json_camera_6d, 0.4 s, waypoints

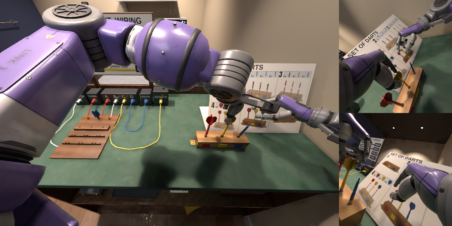R 355 -5 458, -53 25 81, -32 -94 9, 10, tips 15 29 124, 15 65 125, 7 44 74, -10 40 66. L 211 16 388, 12 70 70, -67 58 -47, 16, tips 15 -25 124, 15 -69 125, 6 -43 74, -10 -40 66. Base. Head 23 42. Camera 423, 0 -74 -67
{"right": {"position": [0.355, -0.005, 0.458], "rotation": [-0.785, 0.216, -0.580, -0.323, -0.943, 0.085], "gripper": 0.010, "thumb": [0.015, 0.029, 0.124], "index": [0.015, 0.065, 0.125], "middle": [0.007, 0.044, 0.074], "ring": [-0.010, 0.040, 0.066]}, "left": {"position": [0.211, 0.016, 0.388], "rotation": [0.734, 0.417, -0.536, -0.669, 0.578, -0.467], "gripper": 0.016, "thumb": [0.015, -0.025, 0.124], "index": [0.015, -0.069, 0.125], "middle": [0.006, -0.043, 0.074], "ring": [-0.010, -0.040, 0.066]}, "base": [0.000, 0.000, 0.000], "head": [0.401, 0.733]}

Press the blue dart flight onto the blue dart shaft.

{"right": {"position": [0.355, -0.004, 0.458], "rotation": [-0.785, 0.216, -0.580, -0.323, -0.943, 0.085], "gripper": 0.010, "thumb": [0.015, 0.029, 0.124], "index": [0.015, 0.065, 0.125], "middle": [0.007, 0.044, 0.075], "ring": [-0.010, 0.040, 0.066]}, "left": {"position": [0.185, -0.017, 0.366], "rotation": [0.729, 0.425, -0.537, -0.676, 0.571, -0.466], "gripper": 0.016, "thumb": [0.015, -0.025, 0.124], "index": [0.015, -0.069, 0.125], "middle": [0.006, -0.044, 0.074], "ring": [-0.010, -0.040, 0.066]}, "base": [0.000, 0.000, 0.000], "head": [0.400, 0.733]}
